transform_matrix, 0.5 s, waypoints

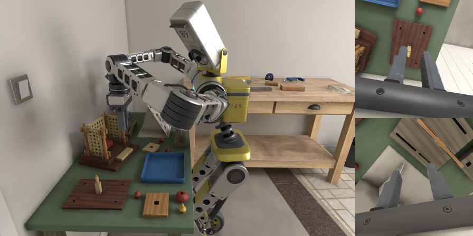R 505 -253 238, 0 0 -100, 82 -58 0, 40. L 371 290 307, 0 0 -100, 3 100 0, 22. Base. Camera 171 997 633, 2 -92 -39, -100 -2 0
right matrix: 0.579 0.816 0.000 0.505 0.816 -0.579 0.000 -0.253 0.000 0.000 -1.000 0.238; gripper: 0.040
left matrix: -0.999 0.035 0.002 0.371 0.035 0.999 0.004 0.290 -0.002 0.004 -1.000 0.307; gripper: 0.022
base: 0.000 0.000 0.000

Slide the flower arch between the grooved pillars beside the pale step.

right matrix: 0.024 1.000 -0.007 0.558 1.000 -0.024 -0.002 -0.241 -0.002 -0.007 -1.000 0.199
left matrix: -0.999 0.046 0.000 0.371 0.046 0.999 -0.001 0.290 0.000 -0.001 -1.000 0.306
